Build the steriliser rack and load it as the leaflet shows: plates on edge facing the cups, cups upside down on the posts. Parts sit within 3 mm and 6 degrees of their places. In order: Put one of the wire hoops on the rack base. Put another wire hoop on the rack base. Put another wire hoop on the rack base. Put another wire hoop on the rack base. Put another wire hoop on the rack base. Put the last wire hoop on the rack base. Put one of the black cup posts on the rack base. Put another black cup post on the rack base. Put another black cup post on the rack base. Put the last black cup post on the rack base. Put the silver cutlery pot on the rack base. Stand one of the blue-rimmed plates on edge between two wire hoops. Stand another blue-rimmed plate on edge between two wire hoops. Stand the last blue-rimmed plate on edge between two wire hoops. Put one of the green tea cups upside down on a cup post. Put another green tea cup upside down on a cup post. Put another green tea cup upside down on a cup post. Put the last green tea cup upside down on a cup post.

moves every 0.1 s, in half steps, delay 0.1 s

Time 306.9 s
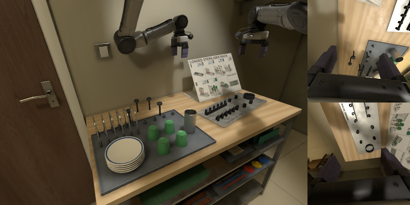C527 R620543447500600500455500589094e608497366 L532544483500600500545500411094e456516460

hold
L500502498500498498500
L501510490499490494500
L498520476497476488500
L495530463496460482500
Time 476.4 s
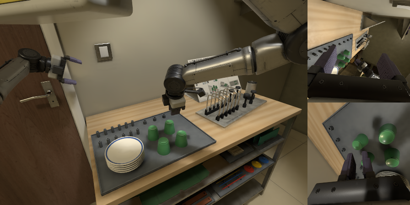C527 R513585386502592539521538410018e581510335 L402545422575545548544411514094e376539320

hold
hold
hold
hold
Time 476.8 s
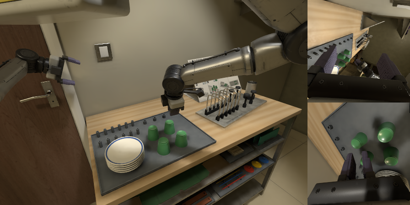C527 R512584386502592540521538410018e578510334 L402545421575545548544411514094e373539319

hold
hold
R481502484504504500500
R461506464508510501500
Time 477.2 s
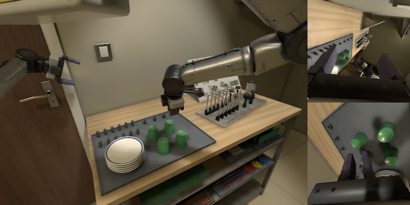C527 R512584386502592540521539410018e579510334 L401545421575545548544411514094e374539319

R437510442512514503500
R424510431516518503500
R417510422516520503500
R413512420516520503500
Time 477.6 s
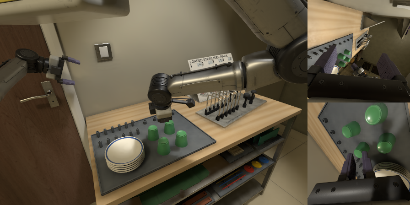C527 R499586374505588547510547412018e572519327 L401545421575545548544411514094e373539319

R415512422518520504500e424558447
R415512422518520502500e421554447
R415512422518520502500e417548444
R415512422518520504500e411542442
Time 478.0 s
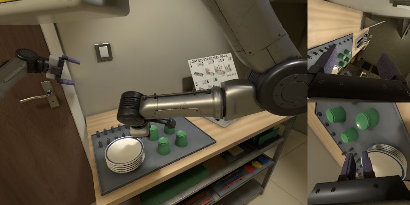C527 R482589358511582556497557418018e557531316 L401545421575545548544411514094e373539319

R415510422518520504500e411534444
R417512422516520503500e407530445
R417514422516520503500e404524449
R424520427516518503500e408518455
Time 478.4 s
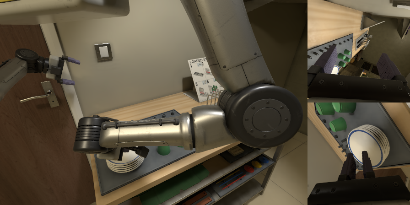C527 R464591341518575564484566427018e538538304 L401545421575545548544411514094e373539319

R446534449510512501500
R472544473504506500500
R493532493502502500500
R498514498
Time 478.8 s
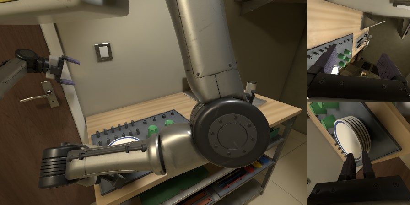C527 R455598332522571567478571433018e523541298 L401545421575545548544411514094e373539319

hold
hold
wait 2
R502500502
R504500502
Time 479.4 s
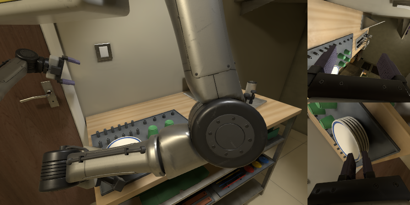C527 R455599332522571567478571433018e522541298 L401545421575545548544411514094e373539319

hold
hold
hold
R501510510
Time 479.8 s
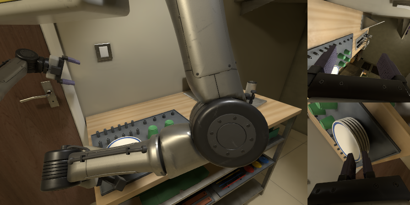C527 R455599332522571567478571433018e523541298 L401545421575545548544411514094e373539319

R502520520
R504524526500502500500
R504524522
R505520516
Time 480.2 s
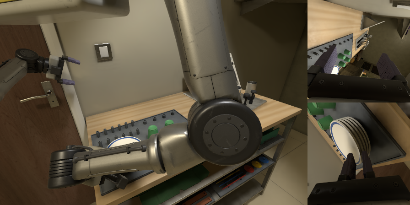C527 R456603336523571567477571433018e522542300 L401545421575545548544411514094e373539319

R505514512
R503510510
R503510510
hold
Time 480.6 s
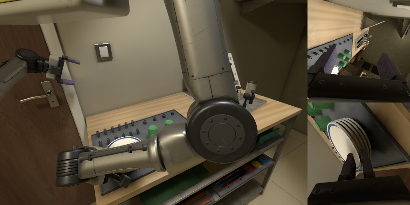C527 R456606339523571567477571433018e522543302 L401545421575545548544411514094e373539319

hold
hold
R500500502500500500482
hold
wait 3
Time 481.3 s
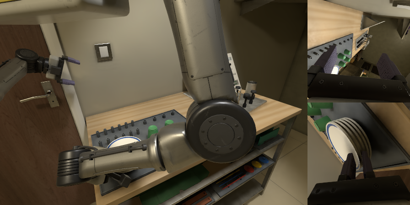C527 R456606339522571567477571433014e522543302 L401545421575545548544411514094e373539319

hold
hold
hold
R500484498
R500466496
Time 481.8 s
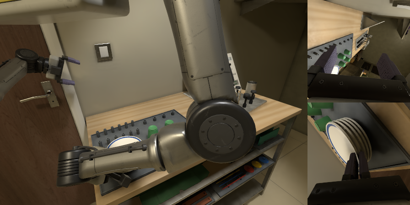C527 R457606339523570567477571433007e522543302 L401545421575545548544411514094e373539319

R499452494e516494495
R499446494496500502500
R498442498489500505500
R500442498481500506500
